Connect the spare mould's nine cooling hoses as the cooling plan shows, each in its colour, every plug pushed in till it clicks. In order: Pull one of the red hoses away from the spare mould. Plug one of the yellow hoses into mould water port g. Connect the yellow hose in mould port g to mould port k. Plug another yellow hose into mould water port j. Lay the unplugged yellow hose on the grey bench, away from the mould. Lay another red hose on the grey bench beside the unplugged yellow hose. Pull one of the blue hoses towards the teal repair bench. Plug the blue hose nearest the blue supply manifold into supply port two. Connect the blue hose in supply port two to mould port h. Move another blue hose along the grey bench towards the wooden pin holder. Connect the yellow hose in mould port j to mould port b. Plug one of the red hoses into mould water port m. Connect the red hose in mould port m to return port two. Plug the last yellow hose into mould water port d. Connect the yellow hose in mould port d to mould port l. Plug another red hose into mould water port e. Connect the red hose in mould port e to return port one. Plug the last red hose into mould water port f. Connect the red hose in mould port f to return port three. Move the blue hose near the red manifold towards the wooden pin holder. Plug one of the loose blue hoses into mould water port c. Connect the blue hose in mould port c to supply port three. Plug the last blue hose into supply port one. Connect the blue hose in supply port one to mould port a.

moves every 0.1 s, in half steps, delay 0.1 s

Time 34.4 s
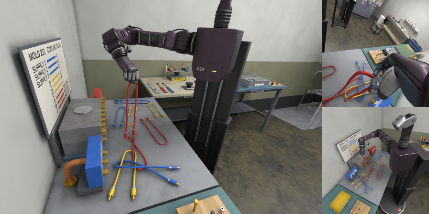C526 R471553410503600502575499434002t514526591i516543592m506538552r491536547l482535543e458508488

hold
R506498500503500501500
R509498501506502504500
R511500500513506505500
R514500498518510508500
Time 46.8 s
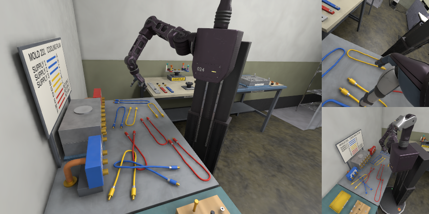C526 R464593515473596512596526508081t512490603i520588605m505590605r492534555l482533550e488491520

hold
hold
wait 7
R491520493499500498500t500517502i500488501m500488500
R478544490498500494500
R464566487498500490500t500515501i500489500m500489500
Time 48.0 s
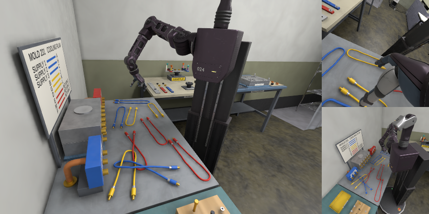C526 R463594514474596511596526508081t512492604i520586605m505587605r492534555l482533550e486493520

R456580484497498488500t500510500i500491500m500488500
R453588481495498489500t500511500i500490500m500488500
R456586482496500491500t500508500i500490500m500488500
R461578484499500492500i500490500m500488500
R467574488499498492500t500503500i500495500m500495500
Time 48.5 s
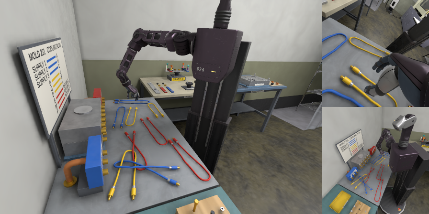C526 R453615510484598508598516507041t512514605i520567606m505567605r492534555l482533550e469511507

R479560491498498496500t500504500i500494500m500495500
R489544494
R498522496t500502499i500497499m500498499
R502504499500500500500t501508498i500495499m500495499r500500499l500500499
R502498499t500502500i501500500m500499500r500501500l500500501
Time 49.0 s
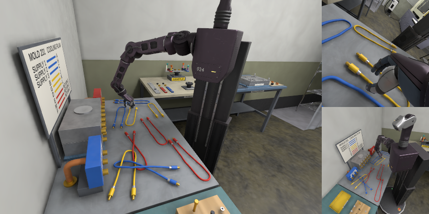C526 R447630508487599506599512508029t512518605i520559606m505559605r492534555l482533550e462527493

Ri500501500r500500501
R502500499r500500501l500500501
R501506508t500499500m500501500
R503514518
R504522524
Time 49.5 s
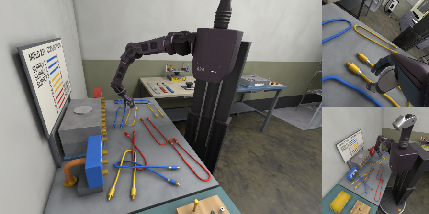C526 R447631509488599506599512508026t513520605i520558605m505558605r492534556l482533550e462528492

R503528527
R503528518
R502526506
R502520499
R503516497
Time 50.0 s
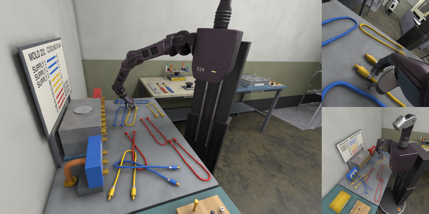C526 R447638515488599506599512508026t513520604i520559605m505559605r492534556l482533550e464538489

hold
hold
hold
R501502497m500502501
R501504497t500505500i500496500m500497501
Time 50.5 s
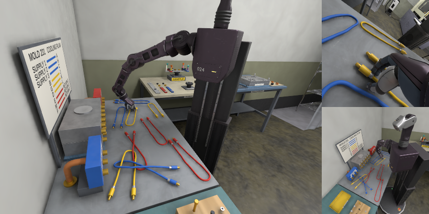C526 R448640515488599506599512508026t513520604i520558605m505557604r492534556l482533550e465541488

hold
Rt500505500m500497501
Rt500504500i500496500m500496501
Rt500504500i500496500
Rt500504500m500496501
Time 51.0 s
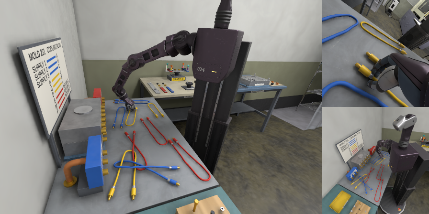C526 R448640515488599506599511508014t513526604i520554605m505552605r492534556l482533550e466542488

Rt500504500i500496500m500496501
Rt500504500i500496500m500496501
Rt500499500m500496501
Rt500500499i500501500m500495500
Rm500495500
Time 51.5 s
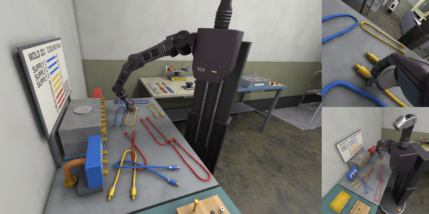C526 R448640515488599506599512508009t513527605i520549605m505546605r492534556l482533550e466542488

Rm500495500
Rm500495500
Rm500495500
Rt501506499i500499500m500499499
Rt501516496i499495499m499495497r500500498l500500498
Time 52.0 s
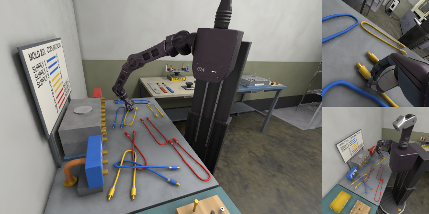C526 R448640515488599506599512508010t512523605i520550605m505541605r492534556l482533550e466542488

Rt503525492i499491497m499492495
Rt503527489i498490496m499489494r500500497l501500498
Ri499491496l501501498
Rt503527489m498488494r500500498
R500498496500498500500r500500498l500500498
